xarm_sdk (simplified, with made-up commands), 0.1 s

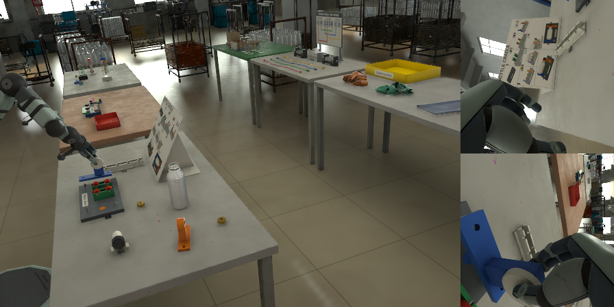R 482 -354 137, 42 -17 -89, 32 95 -3, 24, tips 15 21 106, 17 58 106, 3 57 107, -8 34 56. L 524 156 173, 47 -5 -88, -43 86 -27, 30, tips 13 -10 105, 13 -68 105, 5 -36 62, -8 -34 55. Base. Camera -47 -1965 794, 57 72 -40, 75 -65 -10
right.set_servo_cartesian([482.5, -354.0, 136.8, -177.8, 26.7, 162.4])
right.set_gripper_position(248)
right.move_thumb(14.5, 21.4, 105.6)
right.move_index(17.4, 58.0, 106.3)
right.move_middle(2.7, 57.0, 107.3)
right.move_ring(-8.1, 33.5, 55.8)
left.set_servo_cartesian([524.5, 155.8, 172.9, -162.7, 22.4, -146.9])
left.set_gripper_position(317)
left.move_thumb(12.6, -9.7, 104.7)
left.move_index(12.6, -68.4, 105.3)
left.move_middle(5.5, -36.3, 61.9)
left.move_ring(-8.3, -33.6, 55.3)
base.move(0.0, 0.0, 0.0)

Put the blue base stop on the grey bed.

right.set_servo_cartesian([480.1, -352.3, 135.6, -177.9, 26.4, 163.2])
right.set_gripper_position(92)
right.move_thumb(14.6, 45.6, 97.8)
right.move_index(17.8, 47.9, 103.5)
right.move_middle(3.4, 45.9, 103.4)
right.move_ring(-8.1, 33.5, 55.2)
left.set_servo_cartesian([524.1, 155.8, 173.1, -162.7, 22.4, -146.9])
left.set_gripper_position(320)
left.move_thumb(12.7, -9.6, 104.7)
left.move_index(12.6, -68.5, 105.3)
left.move_middle(5.5, -36.8, 61.4)
left.move_ring(-8.3, -33.6, 55.4)
base.move(0.0, -0.2, 0.0)
